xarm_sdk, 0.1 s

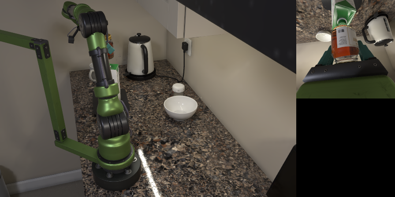R 362 271 301, 48 -38 -79, 62 78 0, 72. Camera -599 -469 763, 74 42 -52, 49 -87 -1
arm.set_servo_cartesian([361.7, 270.7, 300.7, 179.9, 38.2, 141.4])
arm.set_gripper_position(648)

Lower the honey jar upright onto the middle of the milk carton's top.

arm.set_servo_cartesian([360.8, 270.2, 298.8, 179.9, 38.2, 141.4])
arm.set_gripper_position(445)
